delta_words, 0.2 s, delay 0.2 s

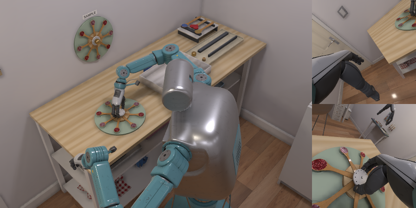R -224 1284 1309, 0 100 1, -38 1 -93, 51, tips 16 14 125, 24 79 125, 6 80 125. L -310 1148 816, 0 100 0, 84 0 -55, 96, tips 15 12 123, 21 -106 124, 4 -106 125. Base. Camera 2120, -1 68 73, 100 2 0

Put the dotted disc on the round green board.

R down 1 open 2t500499500i500501500m500501500 L right 0 B500500500
